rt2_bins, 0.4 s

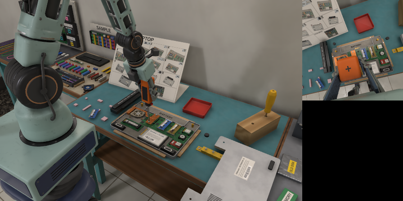R 445 -75 170, 35 -3 -94, -12 -99 -2, 41. Base. Camera -277 -503 709, 72 41 -56, 49 -87 -2

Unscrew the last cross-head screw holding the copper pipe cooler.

0 129 128 131 128 128 128 196 128 128 128
